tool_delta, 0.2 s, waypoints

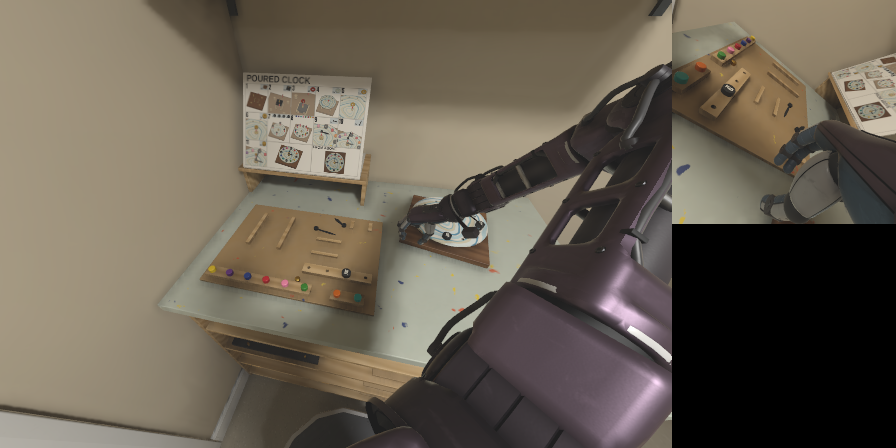R 202 439 406, -6 100 3, -90 -7 43, 31, tips 13 17 105, 20 61 105, 5 61 105, -8 34 55, -18 33 50. Base. Head -34 44. Camera 531, 0 69 72, 100 0 0

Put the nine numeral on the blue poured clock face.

R542540502500500504499t500500500i500500500m500500500r500500500l500500500 B500500500
